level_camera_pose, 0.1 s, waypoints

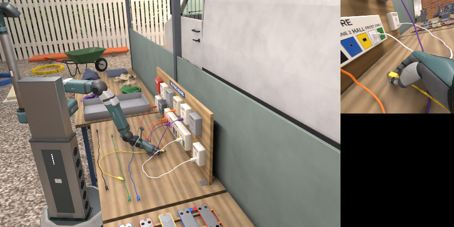R -102 952 1565, 77 54 33, 39 0 -92, 6, tips 16 32 125, 15 62 125, 7 44 74. Base. Camera 964, -2 40 92, 100 4 0
R475738641577554533539500408006t500500500i500500500m500500500 B500500500

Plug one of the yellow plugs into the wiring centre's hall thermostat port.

R475738641577554533539500408000t502522492i503480492m500500497 B500500501
